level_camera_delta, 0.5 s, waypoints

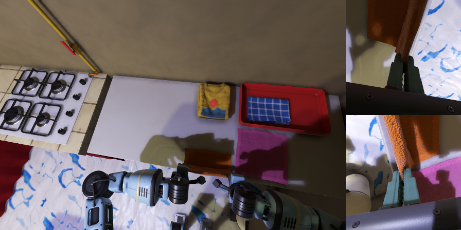R 185 825 -14, 5 93 36, 14 -36 92, 5. L -35 826 22, 5 93 35, -14 36 -92, 5. Base. Camera 898, -10 93 35, 99 11 0

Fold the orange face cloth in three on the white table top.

R501487503471500504499 L501486503470499504499 B500500500
